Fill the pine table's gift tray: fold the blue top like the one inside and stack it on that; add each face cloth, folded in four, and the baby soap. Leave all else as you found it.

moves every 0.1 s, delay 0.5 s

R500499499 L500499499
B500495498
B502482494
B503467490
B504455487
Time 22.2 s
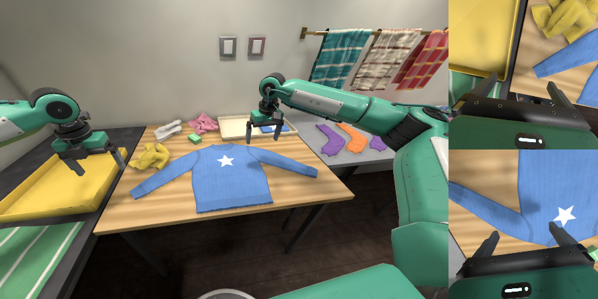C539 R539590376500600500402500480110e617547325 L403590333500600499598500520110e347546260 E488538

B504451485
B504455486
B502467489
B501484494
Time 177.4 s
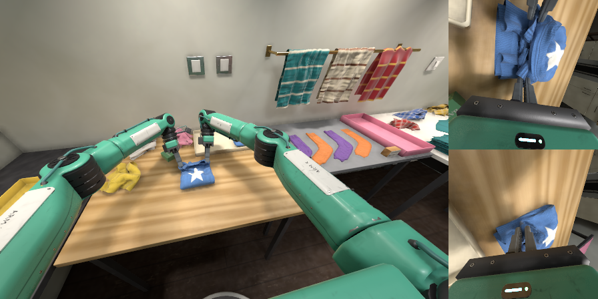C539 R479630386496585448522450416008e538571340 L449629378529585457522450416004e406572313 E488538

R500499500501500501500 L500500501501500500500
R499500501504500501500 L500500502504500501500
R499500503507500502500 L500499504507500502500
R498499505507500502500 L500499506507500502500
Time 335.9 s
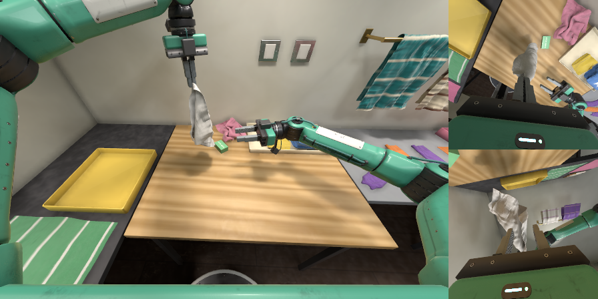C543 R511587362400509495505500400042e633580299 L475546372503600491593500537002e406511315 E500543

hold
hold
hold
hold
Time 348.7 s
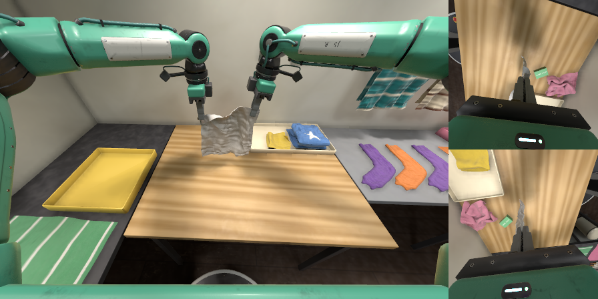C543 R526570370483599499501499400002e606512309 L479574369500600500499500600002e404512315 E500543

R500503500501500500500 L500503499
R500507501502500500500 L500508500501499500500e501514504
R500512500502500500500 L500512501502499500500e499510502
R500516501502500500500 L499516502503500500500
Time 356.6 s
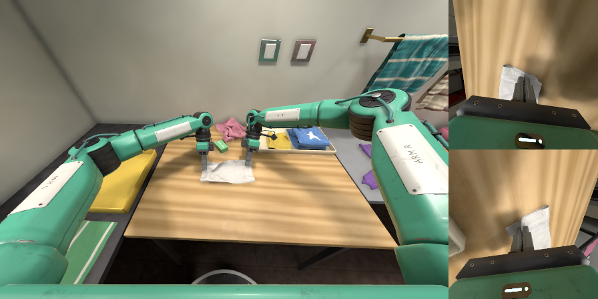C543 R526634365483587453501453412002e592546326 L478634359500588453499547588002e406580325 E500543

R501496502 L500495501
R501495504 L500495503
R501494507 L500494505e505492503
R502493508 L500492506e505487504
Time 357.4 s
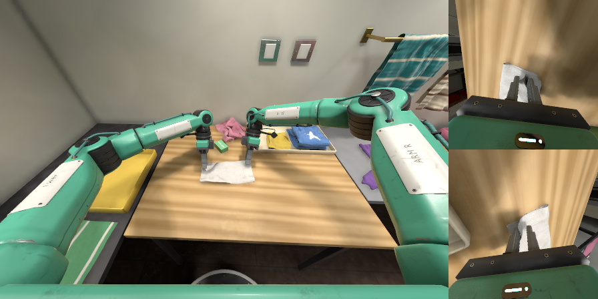C543 R527632366483587453501453412016e591545326 L478632360500588452499548588018e407579326 E500543

R500487501506495500500 L497486504506503499500
R500484500510492500505 L494483503509505498506
R499482498511491500500 L492480503510506498500
R500482499510491500504 L491479503509505498504
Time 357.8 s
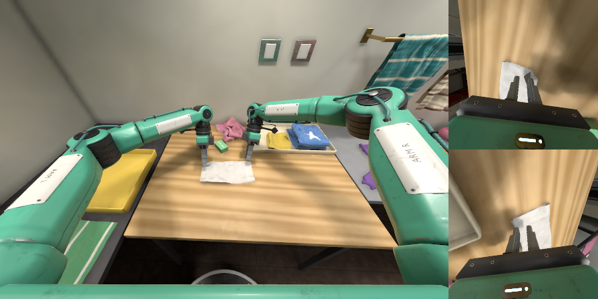C543 R528629370483587453501453412016e589545327 L478629363500588453499547588018e408573327 E500543

R500483500510491500500 L490480503509505498500
R500485500510490500505 L491483503509505499504
R499487499510490500500 L493486502509506499500
R500491499508493500500 L496490501507504499500
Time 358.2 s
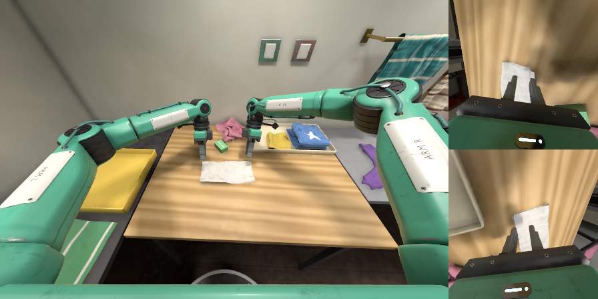C544 R528625371486590459507460409026e591540325 L477623365500591459503541591027e406569327 E500543

L498495500504502499500
R500499499
R500500499
hold
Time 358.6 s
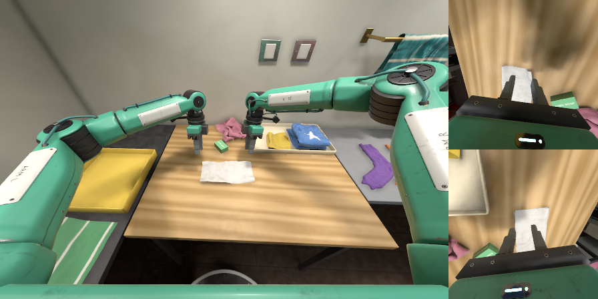C543 R528617371492596474523476406035e593532323 L472615367500597474513526596035e399564325 E500543

hold
R498500497502493500503 L498499501502506500500
R495501496503485501504 L496499504504513501500
R492502494503482501500 L494498507506515501500
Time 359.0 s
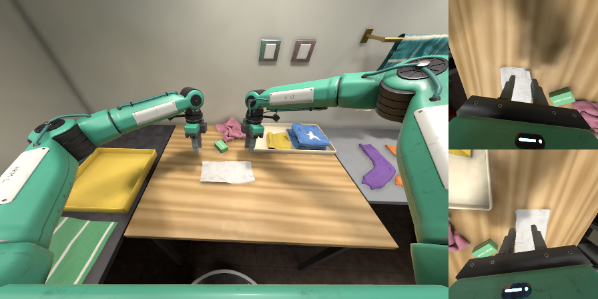C543 R528616371493597479527481406035e595529321 L472613368500598479516520597035e397563324 E500543

R492503493503483501500 L493497509506515501500e498493499
R490503492503483501500 L490497511506515501500
R488503491503483501505 L489497512506515501500
R487504491503483501500 L489497514506515500500
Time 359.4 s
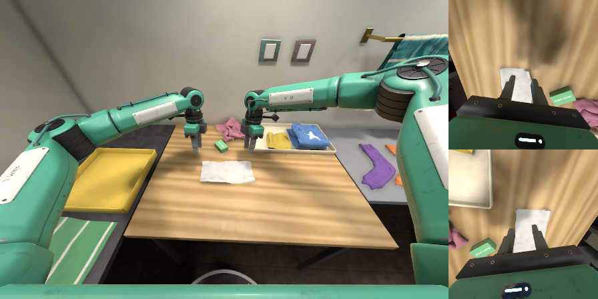C543 R527616371495598480534483407039e594529321 L471613368499598481523519596035e397563324 E500543

R486505490503483502500 L488496515505516500500
R486506490503483502500 L487496516505516501500
R486506490503483501504 L487496516506515501500
R485506490503483501500e489501504 L487497517506515501500
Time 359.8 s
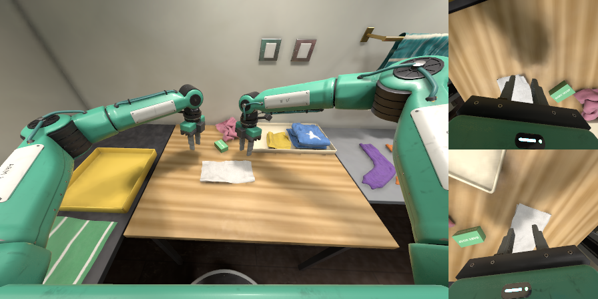C543 R524617368497598482554487417039e593529322 L468612372495599489541512590035e396560324 E500543

R485506490503483501500 L486497517506515501500
R486507490503483501500 L486496517506515501500
R487507490503483501504 L487496517506515501500
R488507491503483501500 L487496517506515500500
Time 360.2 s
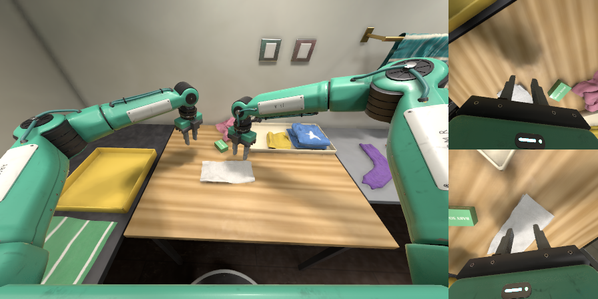C543 R517620364500599487577492436048e591530323 L462611380493600500564505577035e394559323 E500543

R489507492503483502500 L487497516506515500500
R490507493503483502500 L487497515506515501500
R491508494503483501504 L489497515506515501500
R493509496503483501500 L490497514506515501500e495499497
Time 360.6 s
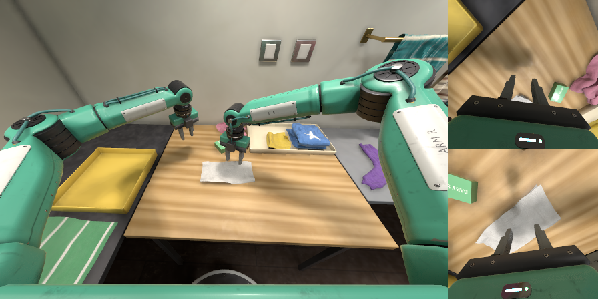C543 R510624360501600492591495458052e587531325 L456610388493599510580500560035e391558321 E500543

R495509497502484501500 L490497512506515501503e494499497
R497510498501491501500 L492496510506515501500e493502496
R498511498 L493498508505515500500e494503496
R499512499 L495498507505515500500
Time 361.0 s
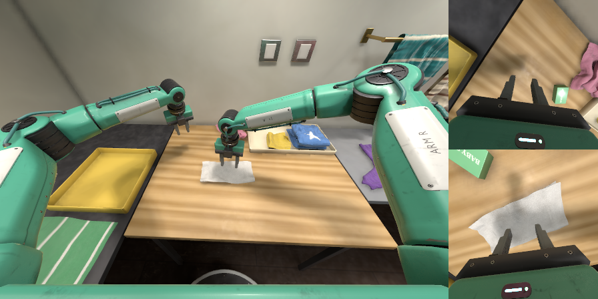C543 R505627357501600497599499483056e584533326 L451609396496598520592496540035e387558319 E500543

R500512499 L497497505506514501500
R500510499 L499498501504509501500
R501508499
R501506499 L501499499
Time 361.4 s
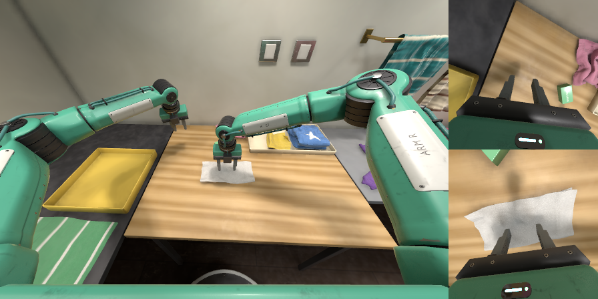C543 R503632357500600499600500501056e582536327 L447609401501596528598494517038e384558317 E500543

R501504499
hold
R501503499500500500490
R501503499500500500490
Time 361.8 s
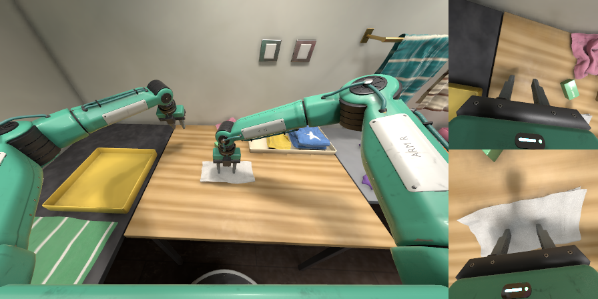C543 R503637356500600499600500501056e581539328 L445608403505594534600494500038e381559315 E500543

hold
hold
R501503499500500500493
hold
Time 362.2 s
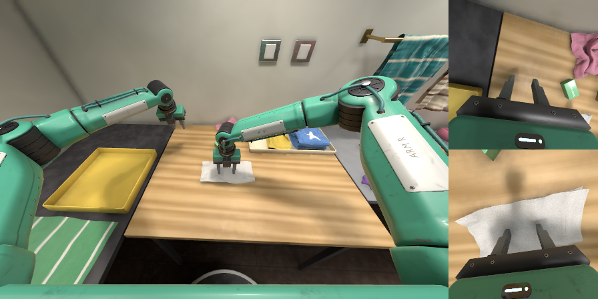C543 R503638357500600499600500501056e581540328 L445608403505594534600494500038e381559315 E500543

R501503499500500500490
R501503499500500500490
R501503499500500500493
hold
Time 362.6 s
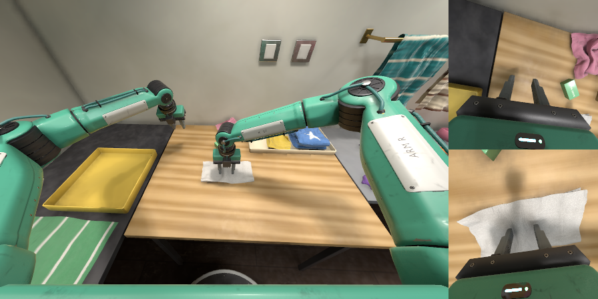C543 R503638357500600499600500501040e581540328 L445608404505594533600494500038e381559315 E500543

R501503499500500500490
R501503499500500500490
R501503499500500500494
hold
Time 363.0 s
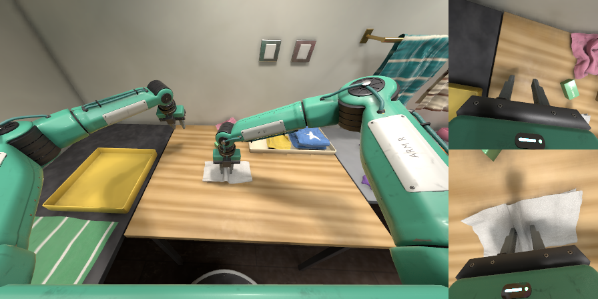C543 R503638357500600500600500501024e581540328 L445608404505594533600494500038e381559315 E500543

R502503499500500500494
R502503499500500500494
R502503499500500500494
R501503498499500500494
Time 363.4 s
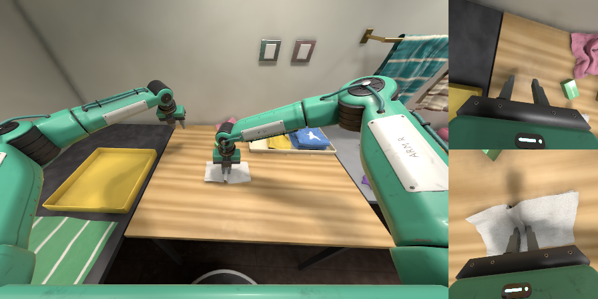C543 R503638357500600500600500501012e581540328 L445608404505594534600494500038e381559315 E500543

R501503498499500500495
hold
hold
hold
hold
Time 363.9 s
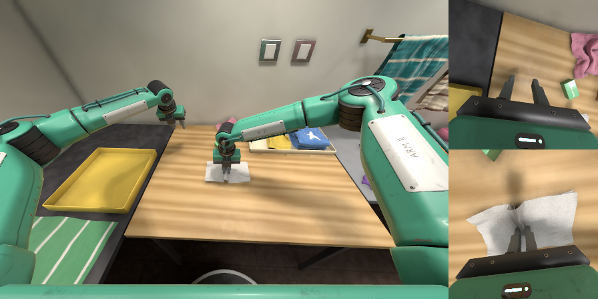C543 R503638357500600500600500501010e581540328 L445608404505594534600494500038e381559315 E500543

hold
hold
L501499500
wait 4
R501502498
hold
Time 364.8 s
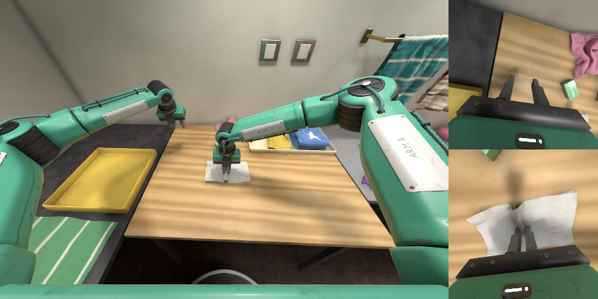C543 R503638357500600499600500501010e581540328 L445608404505594534600494500038e381559315 E500543

R501501499
R500500499
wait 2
R501500498
R501499498
R501496499
R500492499
R500489499
R501486499
R501483499
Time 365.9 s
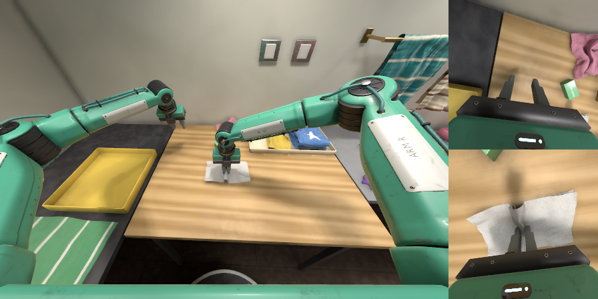C543 R502637357500600499600500501010e581540328 L445608404505594533600494500038e381559315 E500543

R501481499
R501481499
R501481499
R500482500e500489497
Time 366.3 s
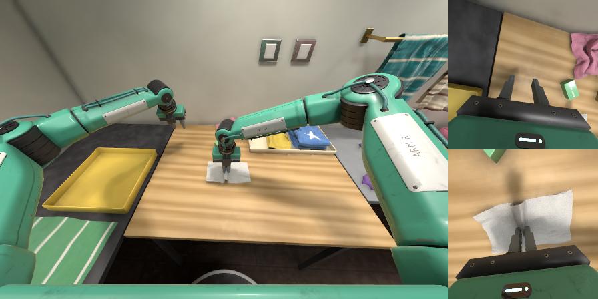C543 R502634357500600499600500501008e582538327 L445608404505594533600494500038e381559315 E500543

R501484499e499491498
R501485499
R501489499
R500492499
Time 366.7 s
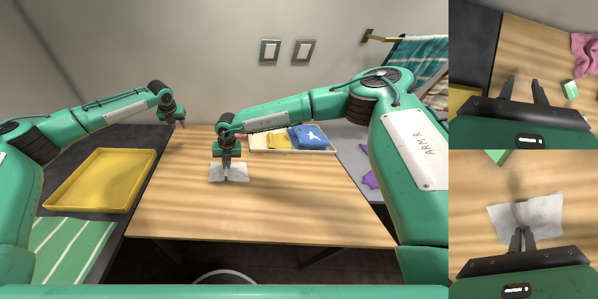C543 R503628356500600499600500501008e583534326 L445608404505594533600494500038e381559315 E500543

hold
hold
R501499499
hold
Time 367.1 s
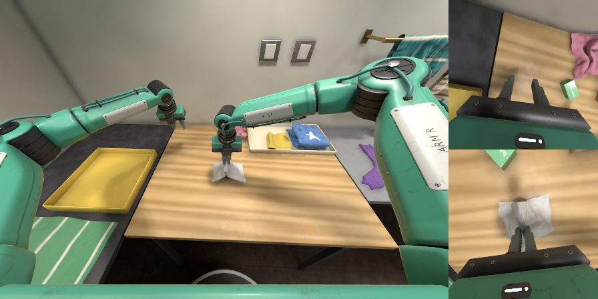C543 R503620357500600499600500501008e584530325 L445609404505594533600494500038e381559315 E500543

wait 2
R501494499
R501489499
R501484499
R501481499
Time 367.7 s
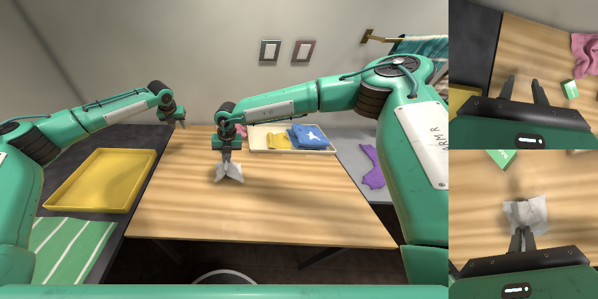C543 R502618357500600499600500501008e584529325 L445609404505594533600494500038e381559315 E500543

R501480499
R502480499
R502481500
R502483500
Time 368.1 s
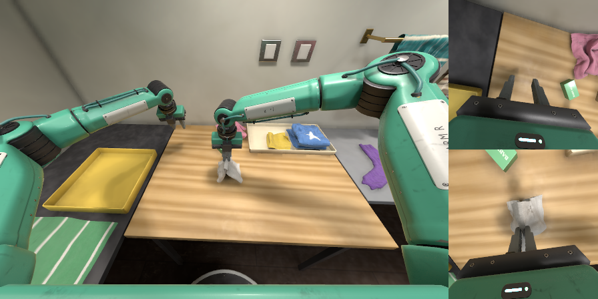C543 R503615356500600499600500501008e584528324 L445609404505594533600494500038e381559315 E500543

R505487501501506500500
R507489503502512500500
R512491506502514500500
R516491510502515501500
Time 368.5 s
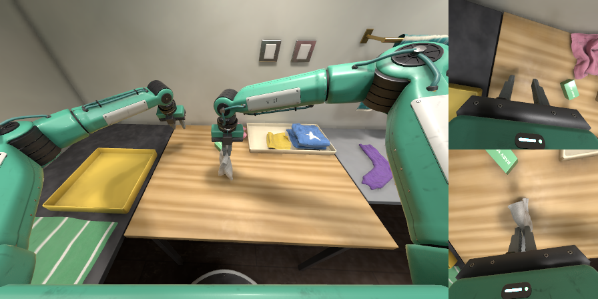C543 R503607357500600499600500501008e586524322 L445609404505594533600494500038e381559315 E500543

R520491514502515501500
R523491516501514500500
R525492518501514500500
R526493520502515501500e511498495
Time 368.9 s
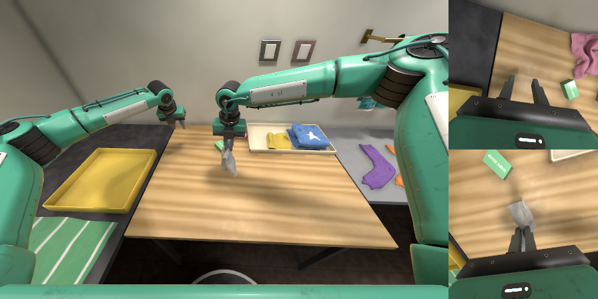C543 R505601358500600501599500489008e587521321 L445609404505594533600494500038e381559315 E500543

R528493522502515501500e510498495
R527493522502515500500
R526495523502515500500
R525496524502514500500
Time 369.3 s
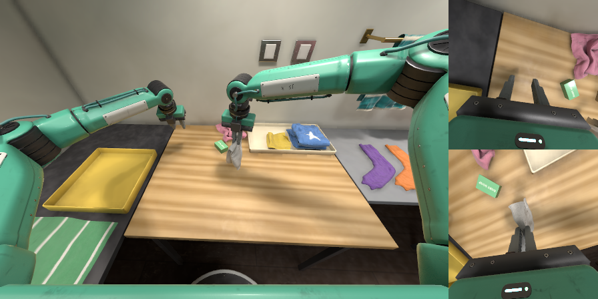C543 R514598365499600503595501468008e592519318 L445609404505594533600494500038e381559315 E500543

R523498523502514500500
R520498523502515500500
R517499524502515501500
R516501526502515502500
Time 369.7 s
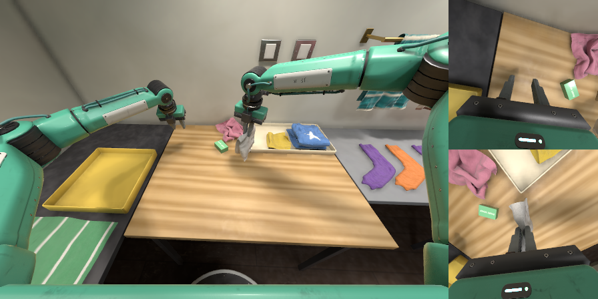C543 R524595373499600505586503449008e597517316 L445608404505594533600494500038e381559315 E500543

R516502530503516502500
R515503533503516502500
R515505535503515502500
R515505537503515502500
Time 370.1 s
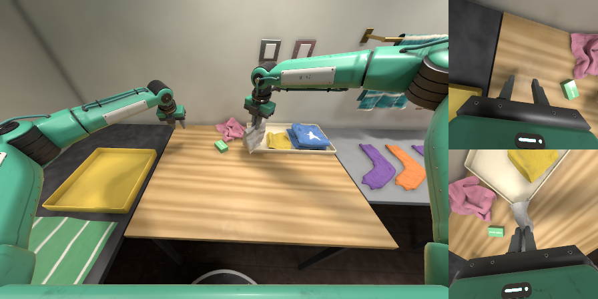C543 R535594386501600508571505429008e599519315 L445608404505594533600494500038e381559315 E500543

R514506537503515502500
R513506536503516502500
R512506535503516502500
R511505533503516502500
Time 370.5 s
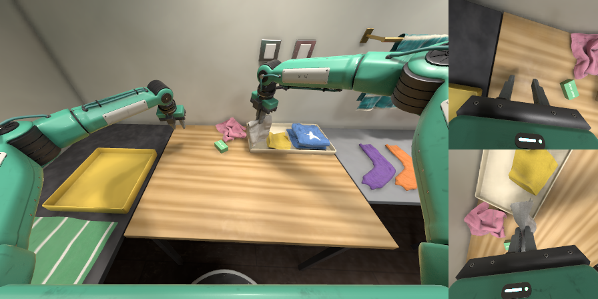C543 R542596399500599511552510415008e597523318 L445608404505594533600494500038e381559315 E500543

R510505529503515502500
R508504525503515502500
R506503519503516501500
R505501512503515501500
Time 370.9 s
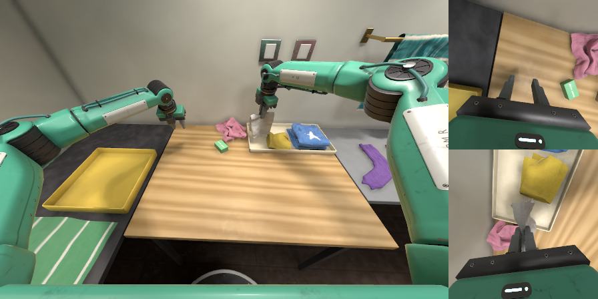C543 R548599416499599514530514406008e590530323 L445608403505594533600494500038e381559315 E500543

R503500505502509501500
hold
hold
hold
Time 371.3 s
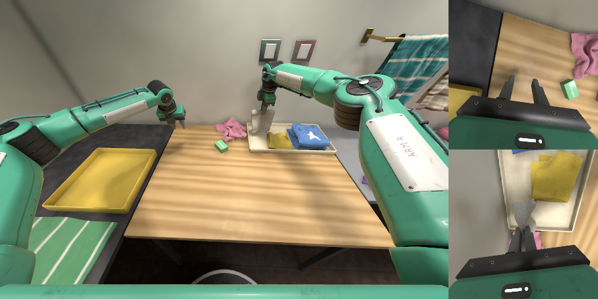C544 R552602427500598517510517402008e580539328 L445608403505594533600494500038e381559315 E500543

hold
hold
hold
R501499497
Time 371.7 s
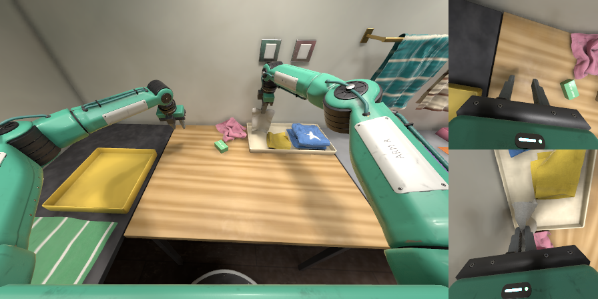C543 R553602431501598520495520402008e575542329 L445608403505594533600494500038e381559315 E500543

hold
hold
hold
hold
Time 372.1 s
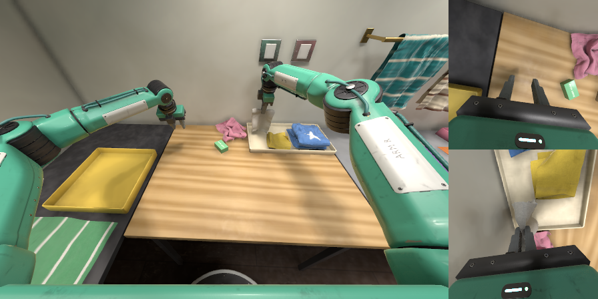C544 R553602431501598520495520402008e575542329 L445608403505594533600494500038e381559315 E500543

hold
hold
hold
hold
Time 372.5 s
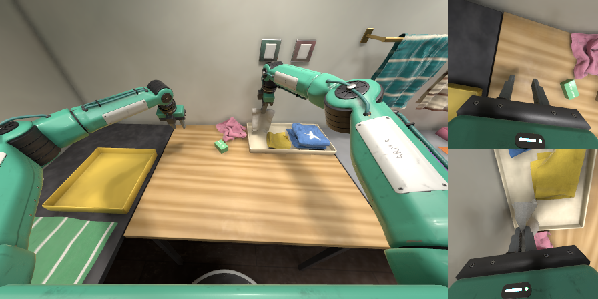C544 R553602431501598520495520402008e576542329 L445608403505594533600494500038e381559315 E500543

hold
hold
R500503497
R499508496
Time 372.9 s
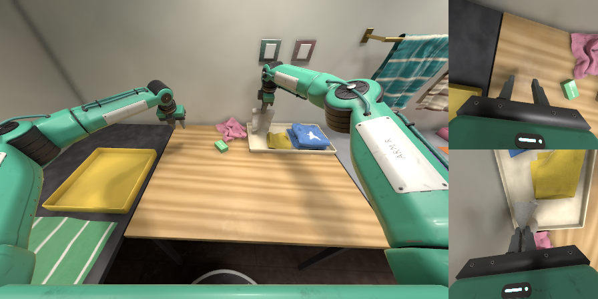C544 R553602431501598520495520402008e576542329 L445608403505594533600494500038e381559315 E500543

R499512495
R499513495
R499513494
R499511493
R499508492501500500500
